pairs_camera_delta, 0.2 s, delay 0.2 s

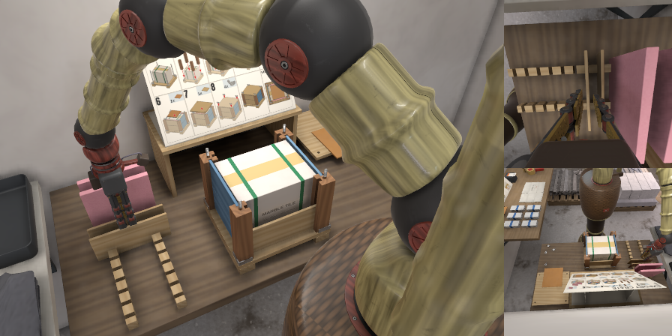R -328 124 1053, 2 74 67, -43 -60 68, 23. Base. Camera 917, -3 -74 -67

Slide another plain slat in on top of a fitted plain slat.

position x=+1 y=+4 z=+4 | base forward=+0 left=+0 turn_left=+0.0
